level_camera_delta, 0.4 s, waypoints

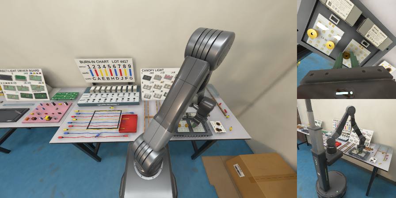R 340 651 381, -1 100 0, 75 0 66, 22. Base. Head 0 45. Camera 709, 0 71 71, 100 0 0

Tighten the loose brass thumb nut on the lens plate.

R500500500500602500492 B500500500 E498500
